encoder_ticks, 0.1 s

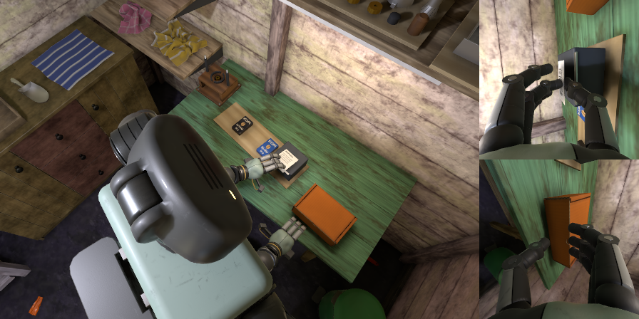R joints -25 19 -50 109 41 -22 2, 365 -51 94, 80 16 -58, 56 11 82, 30, tips 0 -25 145, 23 23 147, 0 23 147, -23 23 147. L joints 7 46 -80 99 55 -11 39, 465 185 119, 93 -22 -29, -28 7 -96, 0, tips 0 13 146, 23 -19 147, 0 -1 142, -23 -18 146. Torso joints 909. Base. Camera 83 -133 1212, 22 35 -91, 83 -56 -1
1765,2260,1479,3284,2512,1803,2067,30,0,-25,145,23,23,147,0,23,147,-23,23,147,2124,2573,1135,3170,2675,1918,2491,0,0,13,146,23,-19,147,0,-1,142,-23,-18,146,909,0,0,2048

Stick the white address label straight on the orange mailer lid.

1765,2261,1479,3285,2513,1802,2066,30,0,-25,145,23,24,148,0,23,147,-23,23,147,2131,2600,1137,3224,2673,1893,2473,0,0,9,144,23,-18,146,0,3,139,-23,-18,146,909,0,0,2048
